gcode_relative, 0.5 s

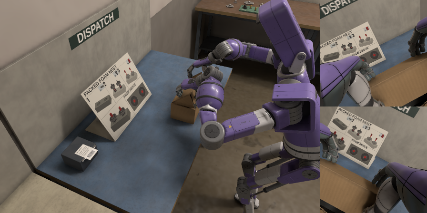R 511 -81 1025, 5 17 -98, 100 3 6, 62, tips 15 7 124, 21 84 125, 4 84 125, -13 85 122. L 507 70 1025, 7 -18 -98, -100 -3 -6, 62, tips 15 -7 124, 21 -85 126, 4 -84 125, -13 -85 121. Base. Camera 232 1042 1840, 30 -68 -67, -91 -41 0

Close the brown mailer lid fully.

T1 G91 G1 X-13.7 Y-0.7 Z-19.2 A0.5 B-12.9 C-0.2 S45.5
T1 M100 (thumb) 0.1 3.6 -0.6
T1 M100 (index) 0.0 -4.1 0.0
T1 M100 (middle) -0.3 -2.3 -0.9
T1 M100 (ring) 0.0 -6.1 0.0
T2 G91 G1 X-13.9 Y-0.5 Z-19.4 A0.5 B-12.4 C-0.1 S45.2
T2 M100 (thumb) 0.3 -6.0 0.8
T2 M100 (index) -0.1 3.3 0.0
T2 M100 (middle) 0.0 2.9 0.1
T2 M100 (ring) 0.0 4.4 0.1
